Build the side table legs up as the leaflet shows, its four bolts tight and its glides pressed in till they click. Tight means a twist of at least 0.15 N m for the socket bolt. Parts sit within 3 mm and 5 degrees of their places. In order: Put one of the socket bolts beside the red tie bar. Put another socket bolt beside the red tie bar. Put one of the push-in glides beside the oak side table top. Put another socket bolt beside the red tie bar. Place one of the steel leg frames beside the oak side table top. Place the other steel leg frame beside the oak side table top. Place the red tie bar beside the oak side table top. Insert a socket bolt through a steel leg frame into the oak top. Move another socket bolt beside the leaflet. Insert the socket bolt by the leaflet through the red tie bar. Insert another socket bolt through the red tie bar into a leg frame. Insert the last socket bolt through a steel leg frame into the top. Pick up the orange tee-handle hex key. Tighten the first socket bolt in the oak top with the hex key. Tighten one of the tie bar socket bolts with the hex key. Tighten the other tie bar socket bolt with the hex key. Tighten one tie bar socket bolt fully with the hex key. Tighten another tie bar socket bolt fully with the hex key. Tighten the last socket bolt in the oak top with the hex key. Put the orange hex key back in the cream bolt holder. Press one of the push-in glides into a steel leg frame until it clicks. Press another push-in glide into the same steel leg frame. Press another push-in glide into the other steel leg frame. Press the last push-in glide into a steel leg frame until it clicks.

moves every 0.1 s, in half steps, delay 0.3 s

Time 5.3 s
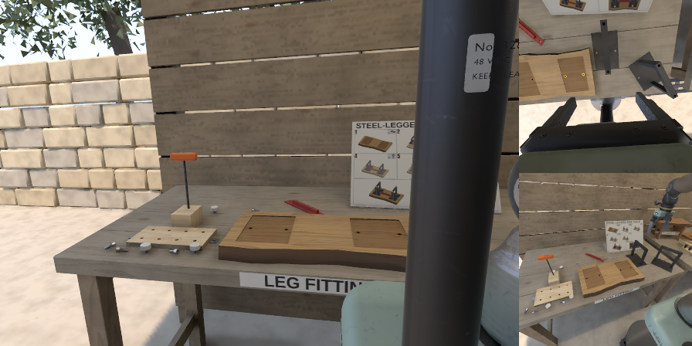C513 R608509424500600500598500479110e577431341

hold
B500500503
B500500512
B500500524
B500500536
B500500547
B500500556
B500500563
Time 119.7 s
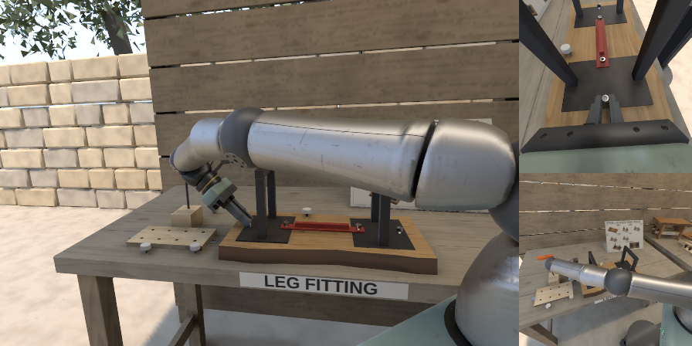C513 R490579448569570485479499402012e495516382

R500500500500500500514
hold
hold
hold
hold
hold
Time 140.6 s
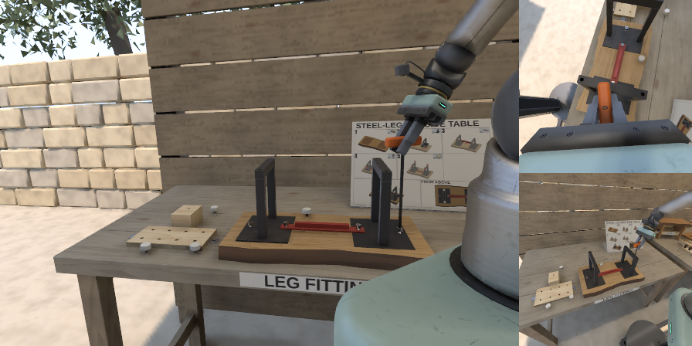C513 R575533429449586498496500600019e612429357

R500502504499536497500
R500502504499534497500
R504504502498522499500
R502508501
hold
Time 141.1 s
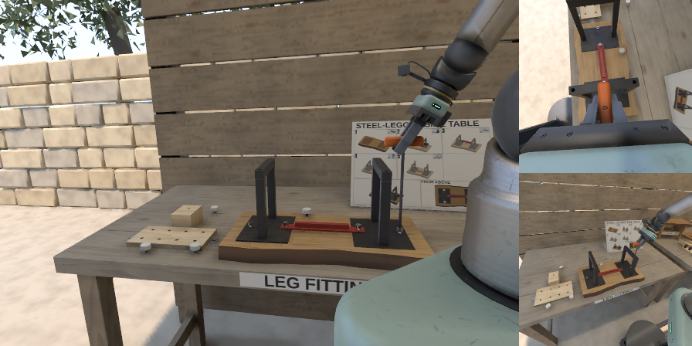C513 R575533431451586517531499595019e607424351

hold
R501504498
R500502500499502497500
R500502500499516497500
R501502503499530497500
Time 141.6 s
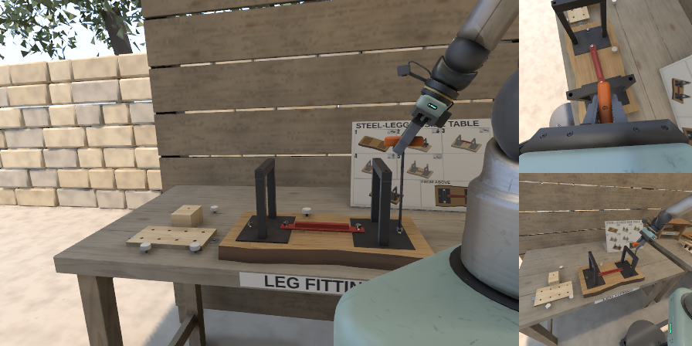C513 R576533431452586520538500593019e607424351

R503502504500536500500
R503502504498536499500
R503502504498536499500
R504502502499538497500
R504502502498538499500
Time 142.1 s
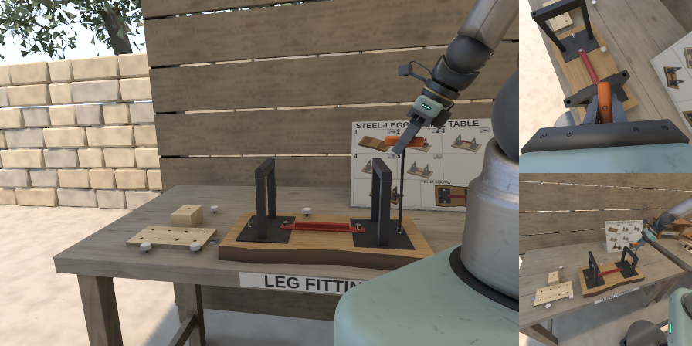C513 R576533432459585532561500579019e602421347

R504502502498538499500
R504502502498538499500
R504502502498538499500
R504502502498538499500
R504502500498536499500
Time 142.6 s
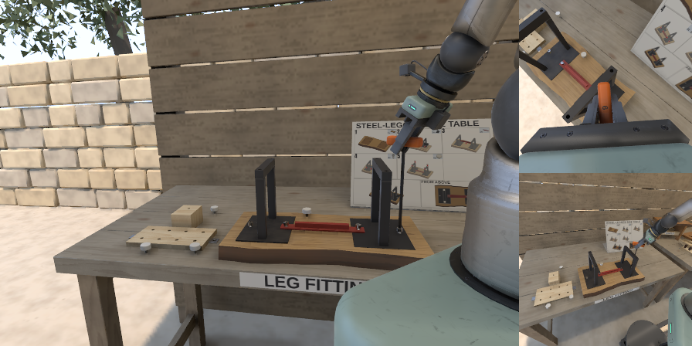C513 R577533433473585545586500551019e594417344

R504502500498536499500
R504502500498536499500
R504502497498532499500
R504502497500526500500
R504502497500524500500
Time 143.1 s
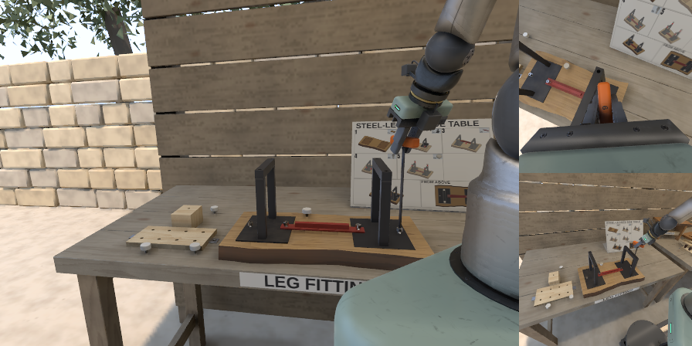C513 R579533433491586551598500518019e582415344

R503504499498516499500
R500506500
hold
hold
hold
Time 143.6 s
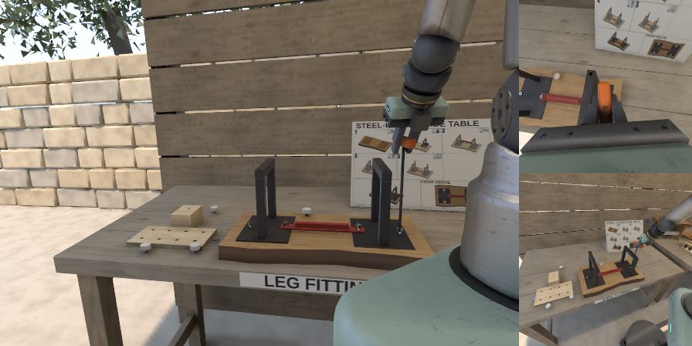C513 R579533433501586552600499500019e574414344

R501500498
R501494498
R498494499499490502500
R497496501500478500500
R499498502500474500500e545502497
R495498502500470500500
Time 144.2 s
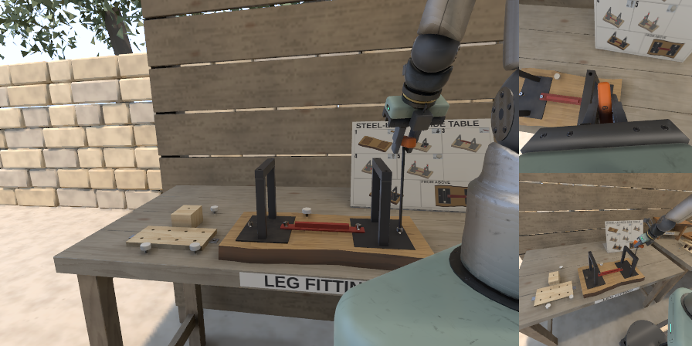C513 R579533433500586551600499501019e575414344

R496498500500464500500
R494498499500462500500
R496498500500462500500
R496500500499462502500
R496500498499462502500
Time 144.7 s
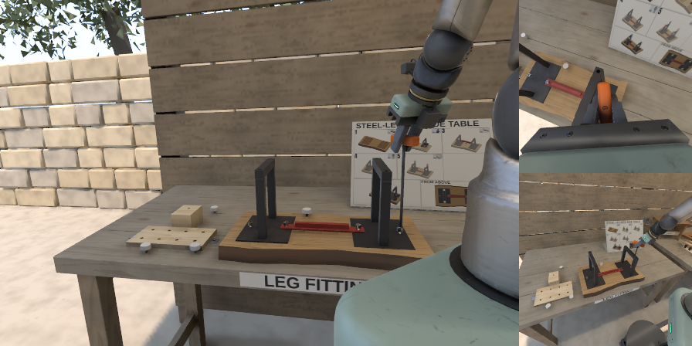C513 R578532433485586549595499530019e587415343

R496500495500462500500
R495500497500462500500
R496500498500462500500
R497500496500462500500
R497500496500462500500
